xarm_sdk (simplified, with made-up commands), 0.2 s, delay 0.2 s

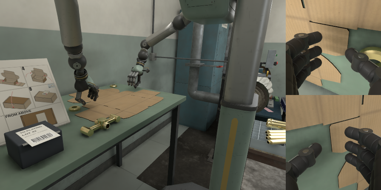R 578 -227 49, 0 50 -87, 0 87 50, 34, tips 0 -27 145, 23 25 146, 0 25 146, -23 25 146. L 573 194 46, 24 -38 -89, 10 93 -36, 34, tips 0 27 145, 23 -25 147, 0 -25 147, -23 -25 147. Base. Camera -155 791 336, 52 -81 -28, -84 -55 2
right.set_servo_cartesian([578.4, -226.8, 48.6, 150.2, -0.1, -179.7])
right.set_gripper_position(231)
right.move_thumb(0.0, -26.9, 144.8)
right.move_index(23.0, 25.1, 146.3)
right.move_middle(0.0, 25.1, 146.3)
right.move_ring(-23.0, 25.1, 146.3)
left.set_servo_cartesian([573.2, 194.2, 46.0, -157.8, 15.1, 180.0])
left.set_gripper_position(232)
left.move_thumb(0.0, 27.0, 144.9)
left.move_index(23.0, -25.1, 146.8)
left.move_middle(0.0, -25.1, 146.8)
left.move_ring(-23.0, -25.1, 146.8)
base.move(0.0, 0.0, 0.0)

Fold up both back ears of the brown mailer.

right.set_servo_cartesian([578.0, -226.5, 25.2, 150.2, -0.2, -179.7])
right.set_gripper_position(234)
right.move_thumb(0.0, -27.3, 144.6)
right.move_index(23.0, 25.4, 146.4)
right.move_middle(0.0, 25.4, 146.4)
right.move_ring(-23.0, 25.4, 146.4)
left.set_servo_cartesian([572.6, 195.3, 22.1, -157.7, 14.6, 180.0])
left.set_gripper_position(238)
left.move_thumb(0.0, 27.4, 145.0)
left.move_index(23.0, -25.8, 147.0)
left.move_middle(0.0, -25.8, 147.0)
left.move_ring(-23.0, -25.8, 147.0)
base.move(0.1, 0.0, 0.0)
